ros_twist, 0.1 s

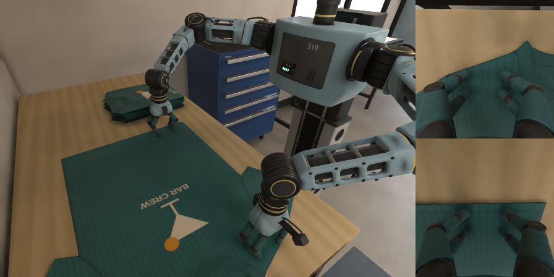R 508 -311 17, 0 0 -100, -100 0 0, 50, tips 19 -33 131, 19 33 131, -19 33 131, -19 -33 131. L 508 287 16, 0 0 -100, 100 0 0, 50, tips 19 33 131, 19 -33 131, -19 -33 131, -19 33 131. Base. Camera 795 478 546, -44 -69 -58, -84 54 0

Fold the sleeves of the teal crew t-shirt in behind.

right_twist: {linear: {x: 0.000, y: 0.000, z: 0.000}, angular: {x: 0.00, y: 0.00, z: 0.00}}
right_gripper: {position: 0.050}
right_thumb: {thumb_x: 0.000, thumb_y: 0.000, thumb_z: 0.000}
right_index: {index_x: 0.000, index_y: 0.000, index_z: 0.000}
right_middle: {middle_x: 0.000, middle_y: 0.000, middle_z: 0.000}
right_ring: {ring_x: 0.000, ring_y: 0.000, ring_z: 0.000}
left_twist: {linear: {x: 0.000, y: 0.000, z: 0.000}, angular: {x: 0.00, y: 0.00, z: 0.00}}
left_gripper: {position: 0.050}
left_thumb: {thumb_x: 0.000, thumb_y: 0.000, thumb_z: 0.000}
left_index: {index_x: 0.000, index_y: 0.000, index_z: 0.000}
left_middle: {middle_x: 0.000, middle_y: 0.000, middle_z: 0.000}
left_ring: {ring_x: 0.000, ring_y: 0.000, ring_z: 0.000}
cmd_vel: {linear: {x: 0.000, y: 0.000}, angular: {z: 0.00}}
